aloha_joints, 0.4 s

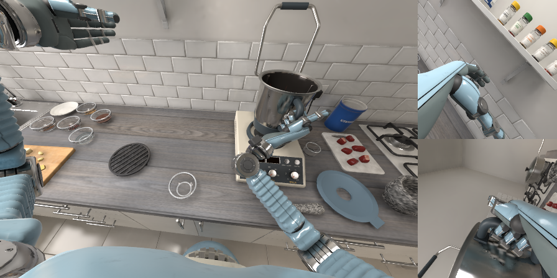R joints 16 19 -36 117 95 88 -9, 490 -214 310, 90 8 42, 5 -100 7, 0, tips 56 138 64, 24 68 58, 5 65 54, -13 61 47, -31 72 58. L joints 32 55 26 133 50 -87 115, 501 284 497, 60 -78 -14, -77 -62 14, 108, tips 16 -23 126, 25 -155 127, 7 -155 127, -11 -156 122, -28 -156 103. Torso joints 503. Camera 103 8 549, 67 7 -74, 11 -99 0
[0.561, 0.966, 0.449, 2.325, 0.872, -1.523, 2.010, 1.00, 0.016, -0.023, 0.126, 0.025, -0.155, 0.127, 0.007, -0.155, 0.127, -0.011, -0.156, 0.122, -0.028, -0.156, 0.103, 0.284, 0.323, -0.625, 2.039, 1.662, 1.528, -0.159, 0.00, 0.056, 0.138, 0.064, 0.024, 0.068, 0.058, 0.005, 0.065, 0.054, -0.013, 0.061, 0.047, -0.031, 0.072, 0.058, 0.503]

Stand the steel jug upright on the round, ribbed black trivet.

[0.556, 0.966, 0.456, 2.328, 0.875, -1.524, 2.009, 1.00, 0.016, -0.023, 0.126, 0.025, -0.155, 0.127, 0.007, -0.155, 0.127, -0.011, -0.156, 0.122, -0.028, -0.156, 0.103, 0.285, 0.317, -0.645, 2.040, 1.636, 1.521, -0.129, 0.00, 0.056, 0.137, 0.065, 0.024, 0.069, 0.056, 0.005, 0.067, 0.053, -0.014, 0.063, 0.046, -0.031, 0.072, 0.058, 0.503]
